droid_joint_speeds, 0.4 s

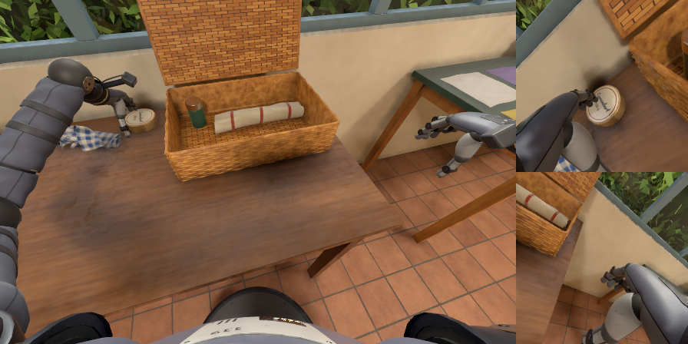R joints 8 56 29 132 62 -96 20, 430 -390 165, 17 0 -98, 98 3 17, 85, tips 15 -3 124, 21 97 125, 4 97 125, -13 97 121, -28 97 106. L joints 57 51 -37 83 45 -80 31, 650 415 80, 0 0 -100, -96 -27 0, 96, tips 15 23 117, 21 -117 117, 4 -117 119, -13 -117 115, -28 -114 95. Torso joints 579. Base. Head 0 52. Camera 125 0 484, 62 0 -79, 0 -100 0

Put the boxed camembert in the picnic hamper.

[0.00, 0.00, 0.00, 0.00, 0.00, 0.00, 0.00, 0.11, 0.000, 0.000, 0.000, 0.000, 0.000, 0.000, 0.000, 0.000, 0.000, 0.000, 0.000, 0.000, 0.000, 0.000, 0.000, 0.26, -0.27, -0.06, -0.64, -0.06, 0.15, -0.31, 0.00, 0.000, 0.000, 0.000, 0.000, 0.000, 0.000, 0.000, 0.000, 0.000, 0.000, 0.000, 0.000, 0.000, 0.000, 0.000, 0.000, 0.000, 0.000, 0.000, 0.00, 0.00]
